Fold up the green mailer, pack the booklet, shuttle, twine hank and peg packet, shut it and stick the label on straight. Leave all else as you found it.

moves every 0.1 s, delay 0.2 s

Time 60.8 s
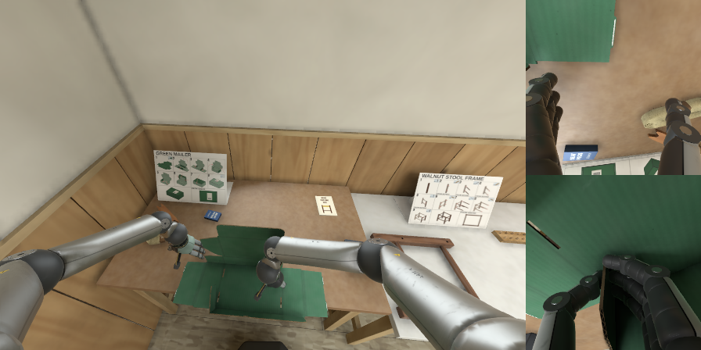C543 R514716319514597521417500555000t500485645i523497642m500501645r477502646e572614297 L414709347488598515401488503126t500576645i523426647m500426647r477427647e389599284 E500543

L521503502492501494500
L526501496496500498500
L522499489499500499500e502501501
L513499482501500500500
L507500476502500500500
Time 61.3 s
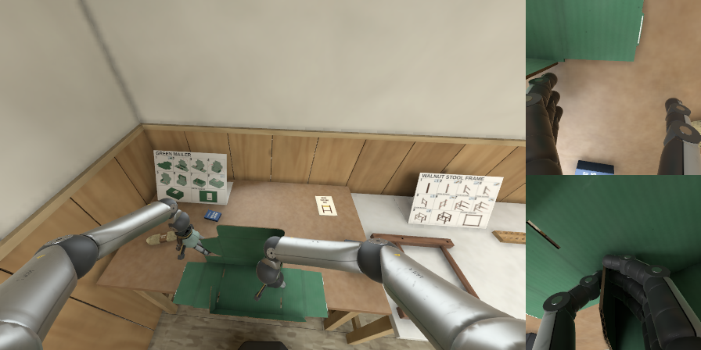C544 R513716319514597521417500555000t500485645i523497642m500501645r477502646e572614296 L424712347500600500400500507126t500576645i523426647m500426647r477427647e397601290 E500543

L505501472502500500500
L506500472502500500500
L510500472503500500500
L516499476503501500500i500499500
L520500479503501500500
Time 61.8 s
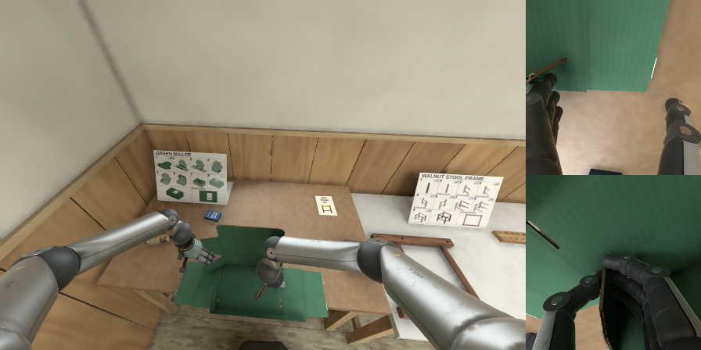C544 R514715319514597521417500555000t500485645i523497642m500501645r477502646e572614296 L428712334500600504400500506126t500576645i523427647m500426647r477427647e388601280 E500543

L523501483503500499500
L524501484504500499500
L526502487504500500500i500498499
L527503491
L528502496501501500500i500500499r500495499
